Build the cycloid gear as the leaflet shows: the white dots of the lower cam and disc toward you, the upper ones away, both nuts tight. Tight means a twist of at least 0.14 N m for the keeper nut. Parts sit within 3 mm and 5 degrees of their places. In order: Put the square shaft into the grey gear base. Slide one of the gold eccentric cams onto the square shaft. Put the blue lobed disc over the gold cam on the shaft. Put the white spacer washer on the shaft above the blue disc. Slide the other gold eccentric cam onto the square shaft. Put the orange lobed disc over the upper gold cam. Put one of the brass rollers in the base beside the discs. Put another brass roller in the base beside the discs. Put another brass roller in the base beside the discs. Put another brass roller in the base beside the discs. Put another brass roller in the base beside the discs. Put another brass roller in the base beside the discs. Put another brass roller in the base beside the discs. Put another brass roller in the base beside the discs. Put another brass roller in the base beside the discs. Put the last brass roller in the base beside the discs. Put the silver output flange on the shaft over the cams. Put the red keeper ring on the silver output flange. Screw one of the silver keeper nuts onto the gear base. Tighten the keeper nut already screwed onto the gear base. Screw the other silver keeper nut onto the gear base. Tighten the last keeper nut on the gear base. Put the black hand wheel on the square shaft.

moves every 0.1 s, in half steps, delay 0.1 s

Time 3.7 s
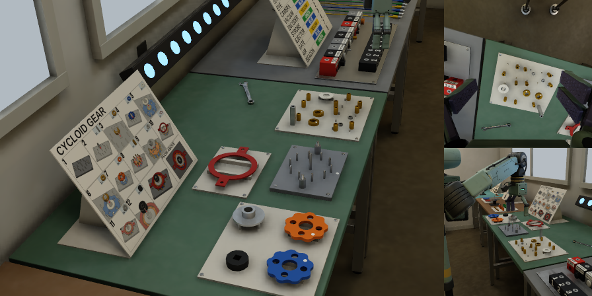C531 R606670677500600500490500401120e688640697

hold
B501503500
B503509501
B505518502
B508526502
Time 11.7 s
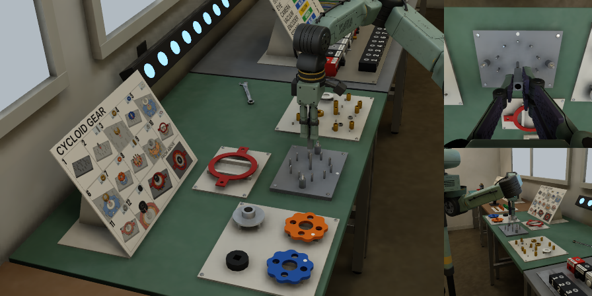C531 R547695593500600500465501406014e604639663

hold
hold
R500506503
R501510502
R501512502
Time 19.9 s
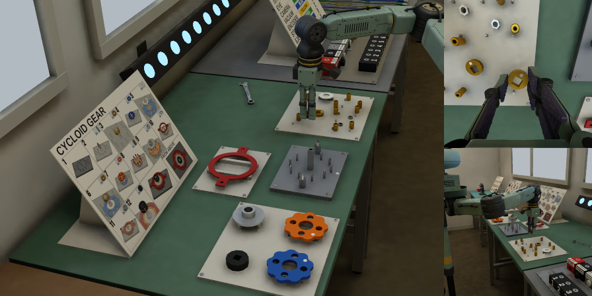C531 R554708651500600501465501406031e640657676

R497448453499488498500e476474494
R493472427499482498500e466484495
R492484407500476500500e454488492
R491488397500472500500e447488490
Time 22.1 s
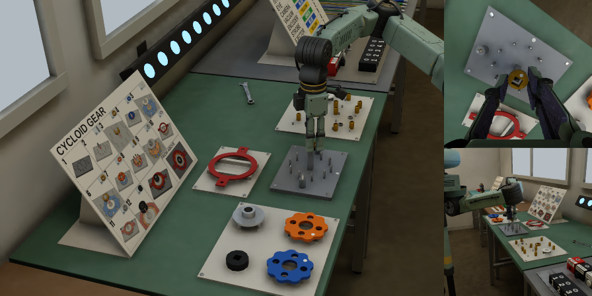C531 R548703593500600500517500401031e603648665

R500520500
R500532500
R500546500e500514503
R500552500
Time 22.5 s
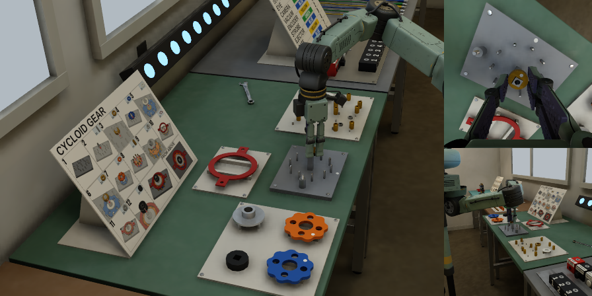C531 R549708594500600500517500401031e603651665

R500548500
R500538500
R500524500
R500510500
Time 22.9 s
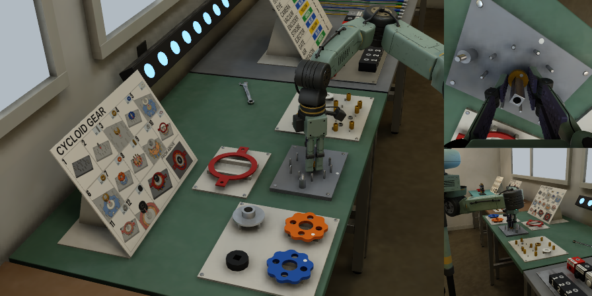C531 R548718594500600500517500401031e602655666

hold
hold
R500500500500500500514
R500500500500500500507
hold
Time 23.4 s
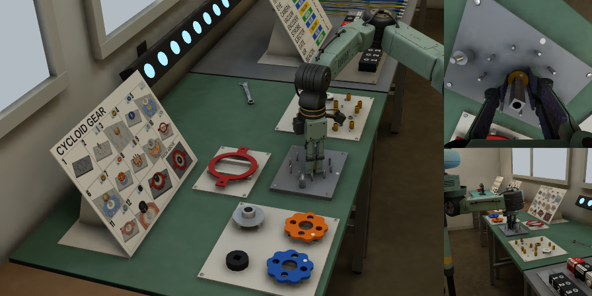C531 R548719594500600500517500401032e602656666

hold
R500494500
R500482500
R500460500
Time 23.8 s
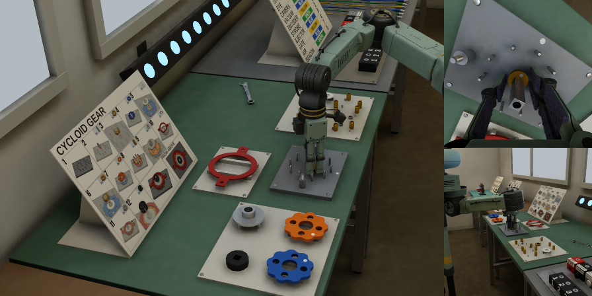C531 R548719594500600500517500401038e602656666

R500436500
R500426500e506458495
R500426497
R495442485500498500540
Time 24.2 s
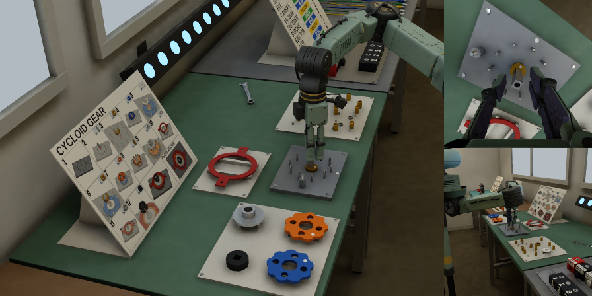C531 R548707594500600500517500401038e603650665

R492468462500496500540
R485490436500494497540
R480498412499492498540e426486445
R476502395500490500540e419484433
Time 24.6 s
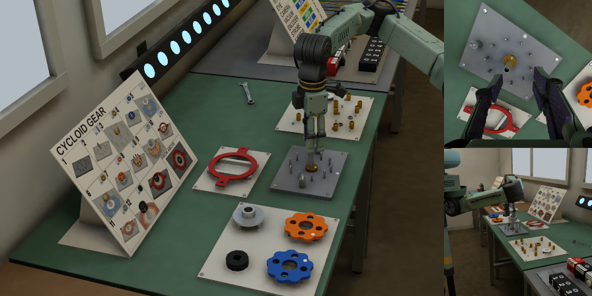C531 R547698586500600500520500402055e597645660

R476502392501488502540e418488423
R475502387498488501539e422490414
R473502389498488501500
R473502389498488501500
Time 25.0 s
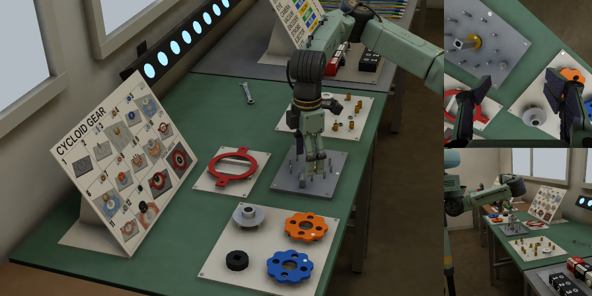C531 R541698562501600501528501404090e579642644

R475502387498488501500e440502402
R475502387498488501500e448500400
R475502387498488501500e455502399
R473504389498488501500e463506398
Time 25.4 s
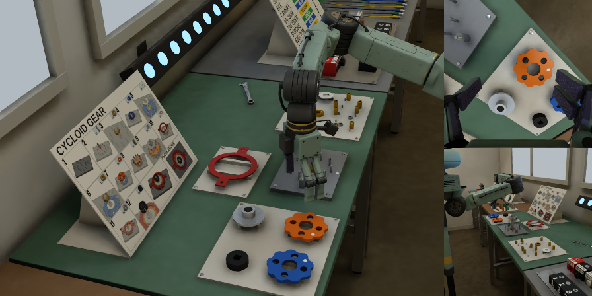C531 R535699537501600501537501407111e565642622

R472504387498488501500e469508393
R474504393498488501500e478510398
R477506399498490501500e485512400
R481520416498492501500e491518418
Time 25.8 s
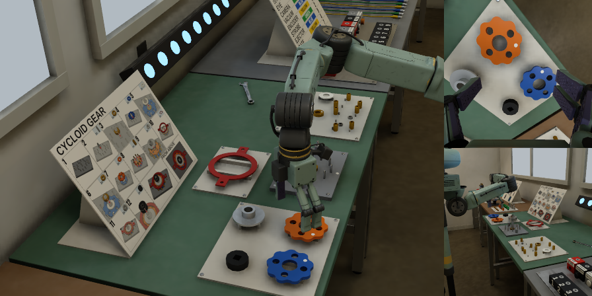C531 R529699513501600501545500411111e558644598

R486540444500494503500
R491558471
R495568491498498501500
R497560500
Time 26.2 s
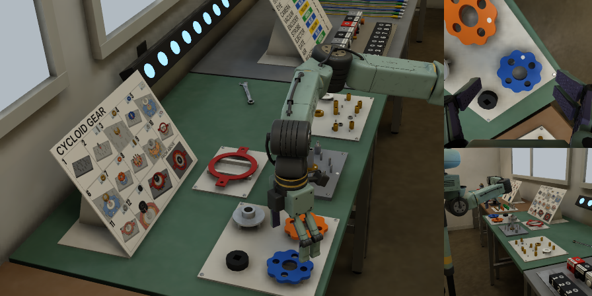C531 R526707499501600501549501413111e556649584

R498544504e498514510
R500528503e499508508
Re500506506
R500502500
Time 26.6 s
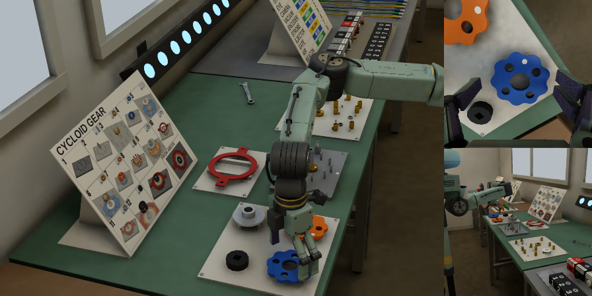C531 R526717499500600501549500413111e555654585

hold
hold
R500506497
R502512496
R500514497
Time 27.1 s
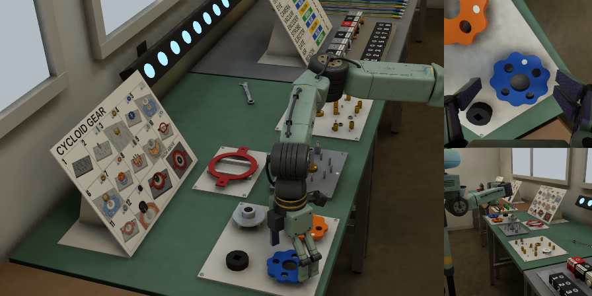C531 R526718499500600501549500413111e555654585

R500512500
hold
hold
R500500500500500500481
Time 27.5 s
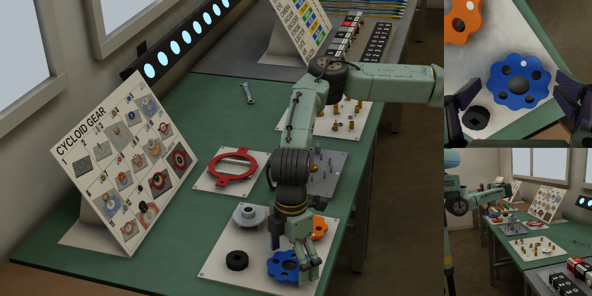C531 R526720499500600501549500413111e554656584

hold
hold
hold
hold
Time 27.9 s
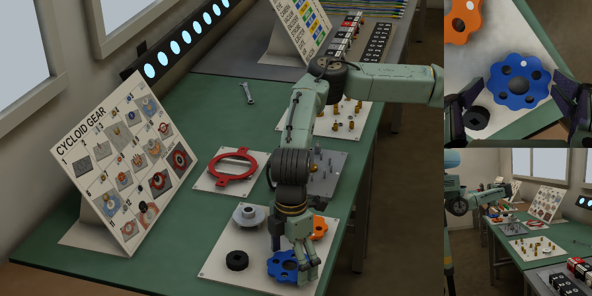C531 R526720499500600501549500413101e554656584

hold
hold
R500500500500500500493
R500500500500500500504
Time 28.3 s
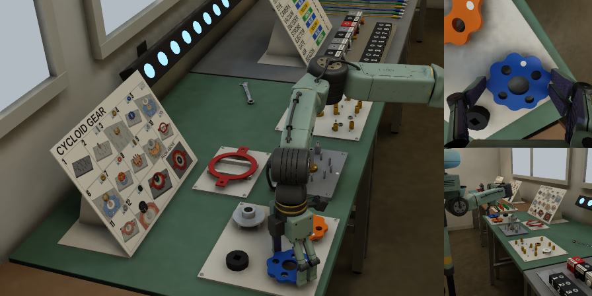C531 R526720499500600501549500413097e554656584

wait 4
R500488500
R500472500
R500446500e506470500
R501430504e507460502
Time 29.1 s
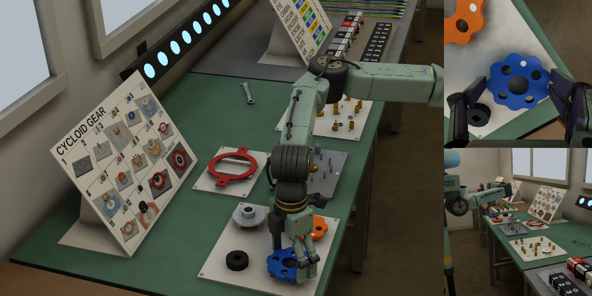C531 R526717499500600501549500413097e555654584

R504428517500504500500e508462519
R508446538500508500500e507470536
R515468564500514500500e508478567
R520486588500520500500e510484589
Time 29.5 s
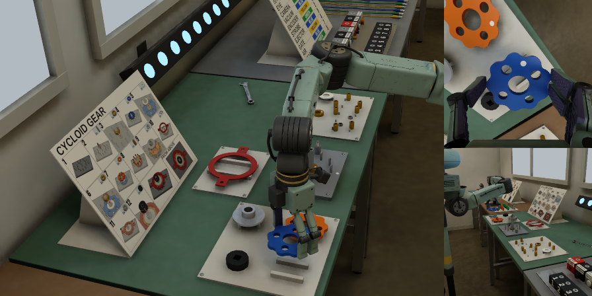C531 R527704503500600500547500412097e556647588

R525498600500522497500e518488601
R526500607500522497500e524492605
R524500608502522499500e532492605
R525500610502522499500e539490601
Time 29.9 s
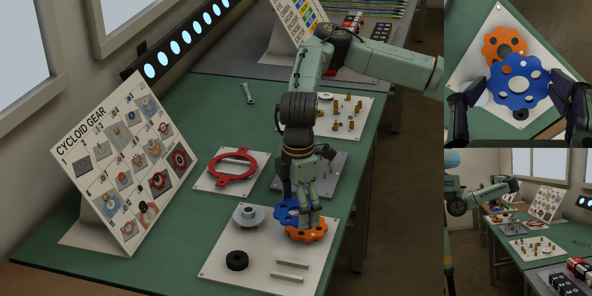C531 R532702524499600500532500405097e560644610

R525500610502524499500e546492600
R526500607500524497500e552494595
R525502610500524497500e559496594
R527500611502522499500e567498590
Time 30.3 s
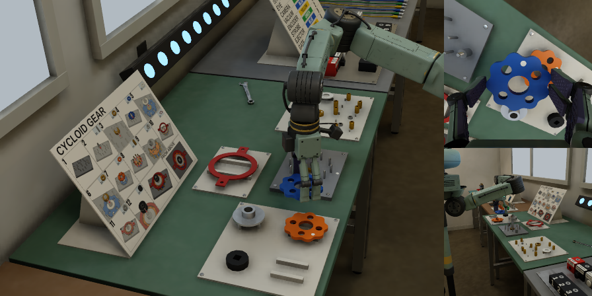C531 R538702547499600500515500401097e570642632

R525500610502522499500e573498585
R525500610502524499500
R524500605502524499500
R525502603502522499500e582504565
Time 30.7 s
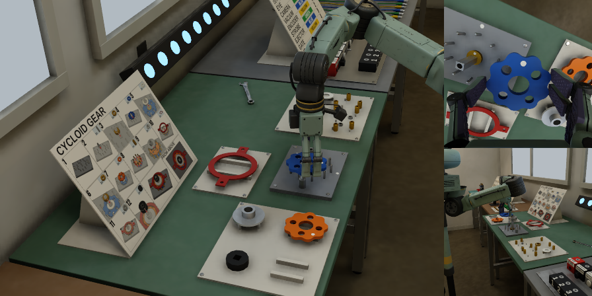C531 R544702572499600500498500400097e587642652

R523508591502518499500e575506554
R517518569502514499500e558512540
R509540545502510499500e532522525
R504554520e512524514
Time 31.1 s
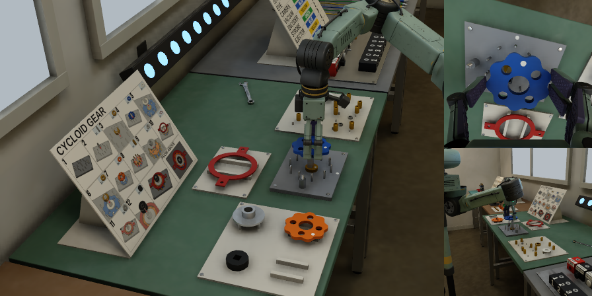C531 R549704591500600500484500401097e603644663

R500548506500502500500e500520506
R500530500e500510503
R500514500e498508501
Re501502502
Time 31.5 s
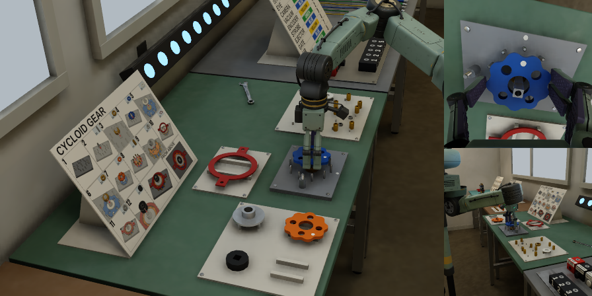C531 R549713594500600500481500402097e604648665

R500500500
hold
hold
R500504500
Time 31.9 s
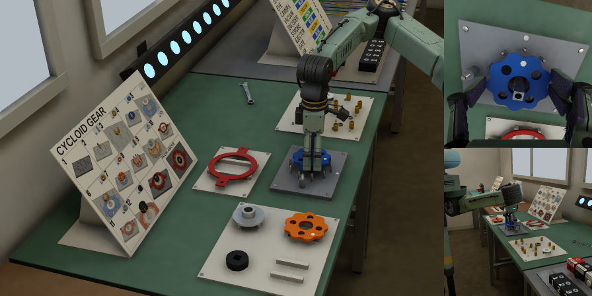C531 R550714594500600500482500402097e604648665

R502510499
R502514499
R500514500
R500516500
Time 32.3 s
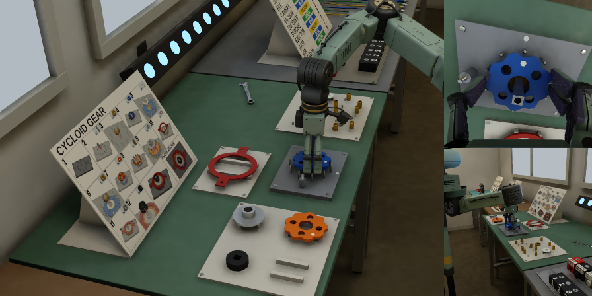C531 R550716593500600500482500402097e604649665

R500518500
R500516500
R500512500
R500512500
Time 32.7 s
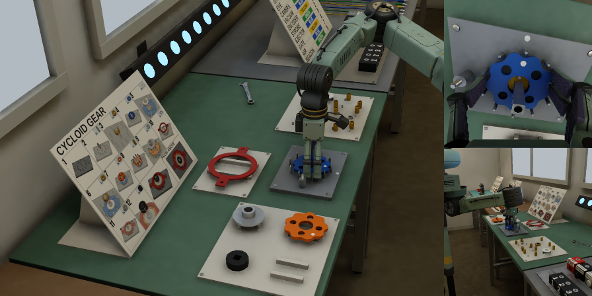C531 R550720594500600500482500402097e603651666

R500512500
R500508500
hold
hold
R500502500500500500514
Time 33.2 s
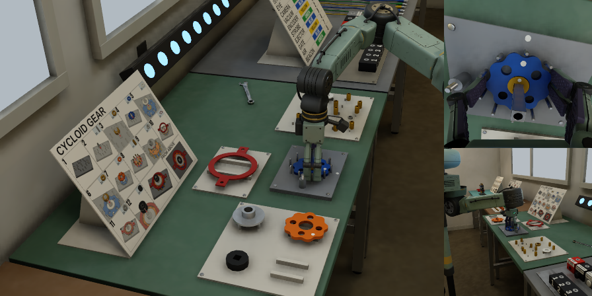C531 R550722594500600500482500402097e603653666

R500502500500500500507
hold
hold
R500492500
